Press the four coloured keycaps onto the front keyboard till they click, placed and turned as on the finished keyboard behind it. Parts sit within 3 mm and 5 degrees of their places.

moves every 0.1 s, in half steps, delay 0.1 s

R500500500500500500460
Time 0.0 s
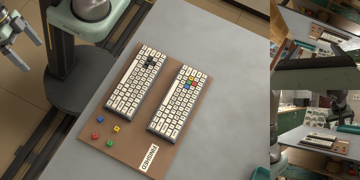C560 R456756417560573467516529594110e475698507

R505504496497496503460
R511508491492492507460
R527518481484484515460
R539528469474474526460
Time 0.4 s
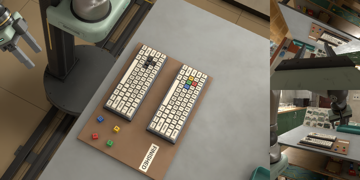C560 R458758415558574466510534593050e476698507

R546536460470466532488
R549536461470464534500
R549538461471464535500
R550538463471464535500
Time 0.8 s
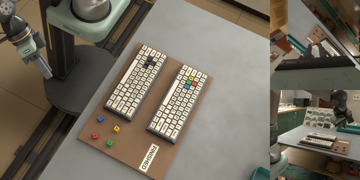C560 R468766407549579463477552582023e479698507

R549540461473462535500
R548540463476462536500
R549542465477462535500
R549542465479462534500
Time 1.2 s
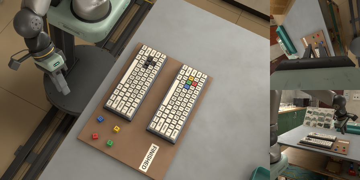C560 R480775399538583460440556558023e482698505

R547546466480462536500
R546548469481462538500
R544550469483460537500
R542554470485460536500
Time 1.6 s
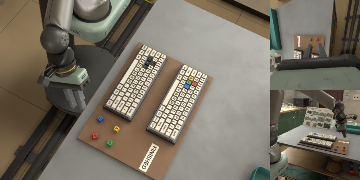C560 R490785391527586457413541528023e484699500

R539556473485460538500
R539558478488460539500
R533562480491460536500
R528566484492464533500
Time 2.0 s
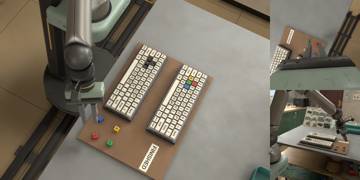C560 R499798386516588454401515494023e486701492

R520562490495476524500
R510552494498490512500
R501536497499498503500
R502520499
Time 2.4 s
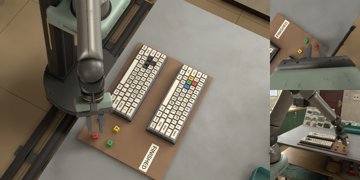C560 R502811384510588454402500479023e489705484

R500510500
hold
hold
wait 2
R500512500
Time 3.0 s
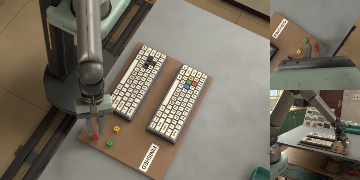C560 R503813383510588453402500479023e489706482

R498524501
R498526501
R500522500
R500518500
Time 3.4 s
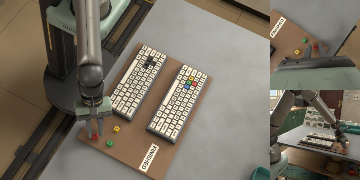C560 R502817383510588453402500479023e489707480

R500510500
hold
hold
hold
R500500500500500500488
